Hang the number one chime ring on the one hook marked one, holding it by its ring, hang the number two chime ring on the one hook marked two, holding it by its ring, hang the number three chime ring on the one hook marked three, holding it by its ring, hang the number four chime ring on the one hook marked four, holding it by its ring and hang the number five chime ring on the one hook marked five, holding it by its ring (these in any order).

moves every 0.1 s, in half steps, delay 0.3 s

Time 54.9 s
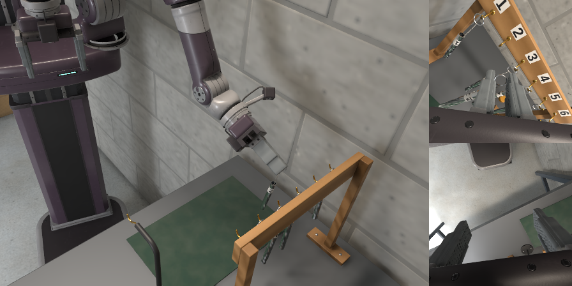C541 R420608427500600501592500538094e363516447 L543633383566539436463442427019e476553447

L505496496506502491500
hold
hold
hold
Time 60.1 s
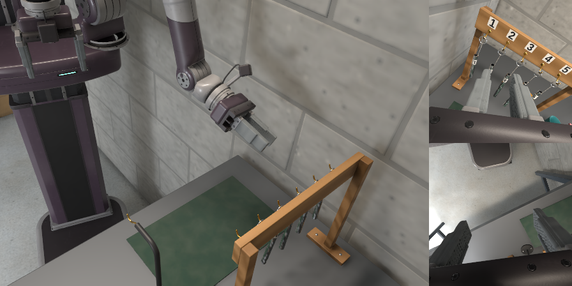C541 R420608427500600501592500538094e363516447 L534629397571533438444472422030e472548453

hold
hold
hold
hold
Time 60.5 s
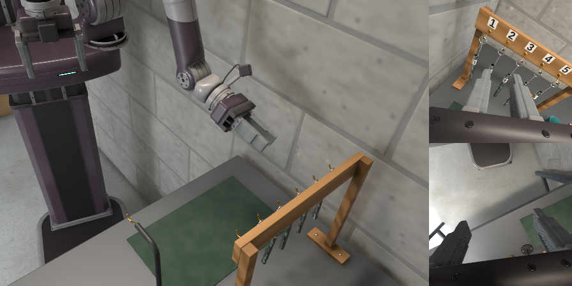C541 R420608427500600501592500538094e363516447 L534629397571533438444472422030e472548453

done
